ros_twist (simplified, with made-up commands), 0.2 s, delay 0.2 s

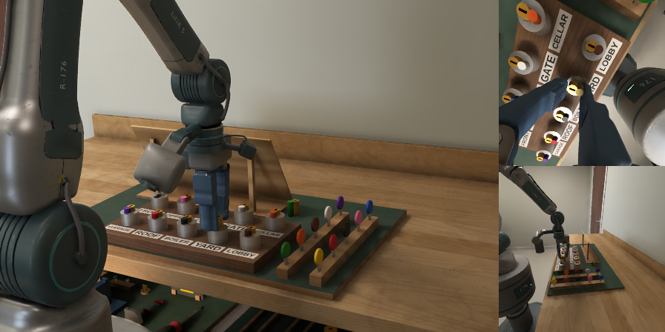R 382 130 70, -1 -1 -100, -88 -47 1, 25. Camera -228 -723 498, 61 74 -30, 76 -65 -5

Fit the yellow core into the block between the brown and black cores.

twist: {linear: {x: -0.006, y: -0.004, z: 0.034}, angular: {x: 0.00, y: 0.00, z: 0.00}}
gripper: {position: 0.039}
